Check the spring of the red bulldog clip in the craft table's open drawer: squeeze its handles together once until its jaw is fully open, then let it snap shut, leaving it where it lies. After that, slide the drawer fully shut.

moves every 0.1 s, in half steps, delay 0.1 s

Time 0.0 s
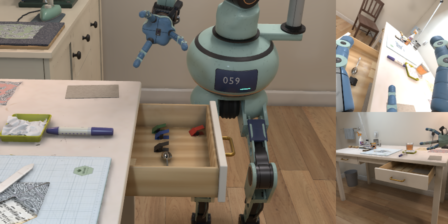C522 R492599618490507401401487509142t500418647i571541647m429541647e519510678

hold
Rt500508503i497498502m503498502
Rt500537510i482492507m517490507
Rt500569507i462482510m536479510
Rt500589489i452476507m546473507
Rt500576476i457478502m541475502
Rt500544479i474487499m525485499
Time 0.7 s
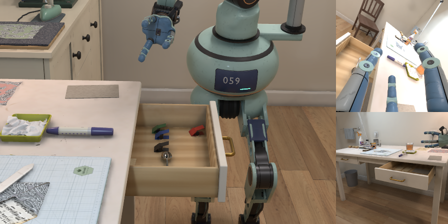C522 R492599618490507401401487509036t500501650i532522657m467519657e519510678

Ri492496499m507496499
Rt500505496i498499499m501500499
Rt500498501i493494491m504498492
Rt500485509i496494475m509495474
Rt500473513i503497458m502499459
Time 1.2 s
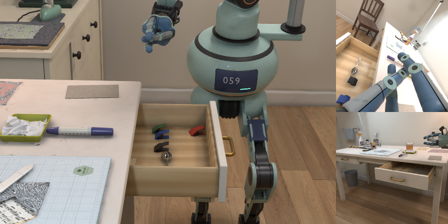C522 R492599618490507401401487509022t500528634i509509651m486507651e519510678

Rt500476510i507501465m495503465
Ri505504478m494506476
Rt500490504i502503492m498504491
Rt500496501i503502497m498502497
Ri502501497m499501498
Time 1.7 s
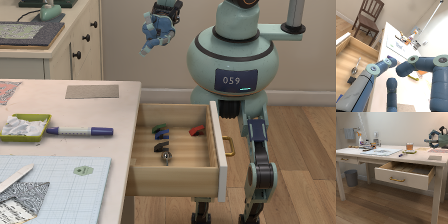C522 R492599618490507401401487509009t500502646i515509611m484509610e519510678

R502504501504496501500i501501497
R504510501510490499500
R509516502516484499500
R513522501521480500500
R513526501525476499500
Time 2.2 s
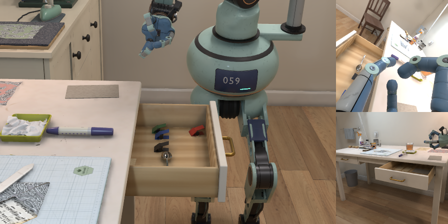C522 R494602618499516401401487499010t500500646i517510608m484510608e519508680

R513526502527476499500
R513526502527476501500
R515526500525476501500
R515526500525476501500
R513526501527476501500
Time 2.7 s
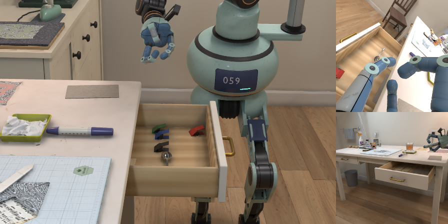C522 R498610618520538410404490475010t500500646i517510608m484510608e521506682

R513526501527476501500
R515526500525476501500
R515526500525476501500
R515526500527476501500
R514526498527476501500
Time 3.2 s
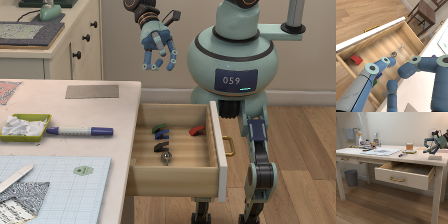C522 R503618619538558428412498452010t500500646i517510608m484510608e522507679

R514528498525476501500
R516528498526478503500
R516526499526478503500
R516528499526476503500
R514530498526478503500
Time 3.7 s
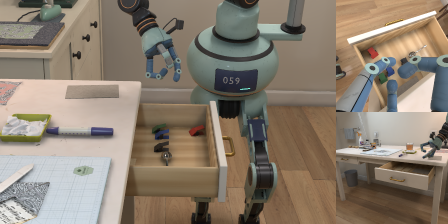C522 R507626620550574455425511435010t500500646i517510608m484510608e522511674

R513528496526478503500
R516528498526478503500
R516530498526476503500
R513530496526478503500
R513532496526478505500
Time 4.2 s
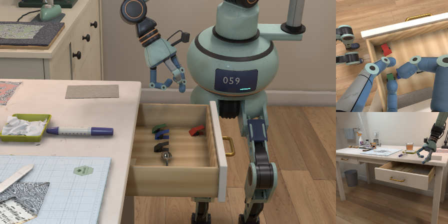C522 R511634620554583486440526424010t500500646i517510608m484510608e522518665

R516536498526478505500
R516532498524482504500
R512526499518486503500
R508518500511490501500
hold
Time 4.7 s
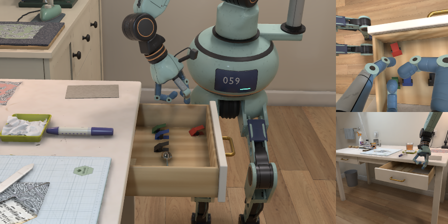C522 R515642620551585512452540422010t500500646i517510608m484510608e523527657

hold
R504502501
R517518501
R529536500
R534548501
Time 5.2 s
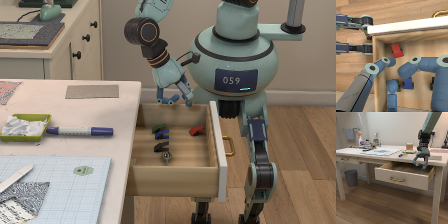C522 R518646620551585514453541422010t500500646i517510608m484510608e524528655

R532552501
R525548501
R515538502
R509530502
R504524501
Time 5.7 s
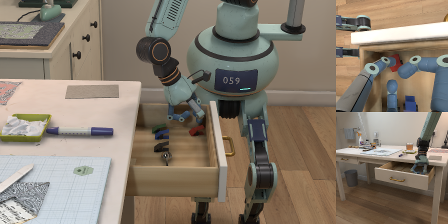C522 R524658621552585514453542422010t500500646i517510608m484510608e524534651

R502520499
R504522501
R502524501
R501520502t500502500
R501520502
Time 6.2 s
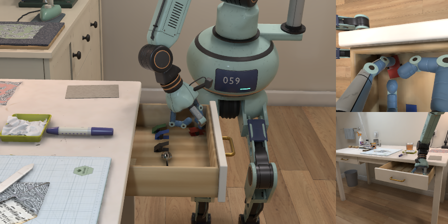C522 R525661621552584513453541422011t500498647i517510608m484510608e523536649

Rt500503500
hold
Rt500504499
R501514502
R498480501
R496440499499500504500t500504499
R501408496497500505500t500503499
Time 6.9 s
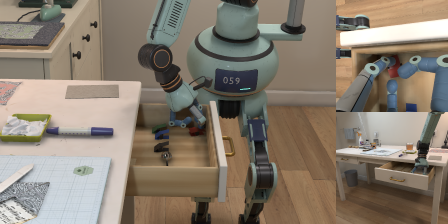C522 R525658621551585514452541422011t500501647i517510608m484510608e525531652

R510402491498500507500t500499500
R533420470495500518500t500498500
R559446446491500527500
R574472433490498532500
R575490429488498532500
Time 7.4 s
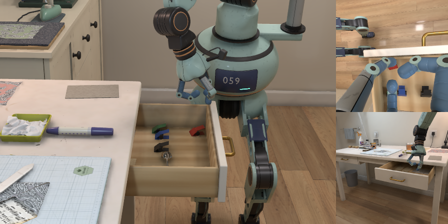C522 R534638612536593508446528420010t500501646i517510608m484510608e541515658

R577496426486500531500
R579498427485500529500
R579500425483498528500
R575506429481498526500
R571524434480498524500
